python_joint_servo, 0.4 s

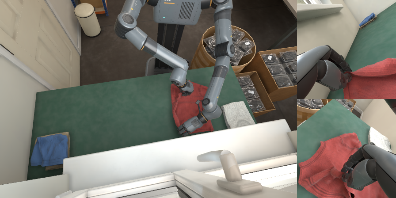R joints 91 32 -97 92 110 -42 -29, 515 82 86, 1 -17 -99, -10 98 -17, 0, tips 16 43 121, 24 56 124, 6 56 124, -13 51 121. L joints 53 25 -36 48 95 -40 -54, 762 82 52, 23 -33 -92, -58 71 -40, 0, tips 18 -45 121, 25 -59 124, 6 -56 124, -13 -52 121. Torso joints 644. Base. Camera 952 -111 974, -38 -2 -93, -8 100 1
right.servo_j([1.590, 0.562, -1.693, 1.601, 1.916, -0.733, -0.507])
right.gripper.move(0.000)
right.move_thumb(0.016, 0.043, 0.121)
right.move_index(0.024, 0.056, 0.124)
right.move_middle(0.006, 0.056, 0.124)
right.move_ring(-0.013, 0.051, 0.121)
left.servo_j([0.923, 0.430, -0.632, 0.838, 1.651, -0.694, -0.935])
left.gripper.move(0.000)
left.move_thumb(0.018, -0.045, 0.121)
left.move_index(0.025, -0.059, 0.124)
left.move_middle(0.006, -0.056, 0.124)
left.move_ring(-0.013, -0.052, 0.121)
torso.move(0.644)
base.move(0.000, 0.000, 0.000)

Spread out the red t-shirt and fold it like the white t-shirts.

right.servo_j([1.598, 0.457, -1.716, 1.525, 1.876, -0.742, -0.442])
right.move_thumb(0.022, 0.072, 0.105)
right.move_index(0.022, 0.036, 0.115)
right.move_middle(0.006, 0.045, 0.119)
left.servo_j([0.907, 0.414, -0.554, 0.781, 1.730, -0.735, -1.089])
left.move_thumb(0.022, -0.071, 0.106)
left.move_index(0.023, -0.038, 0.115)
left.move_middle(0.006, -0.047, 0.119)
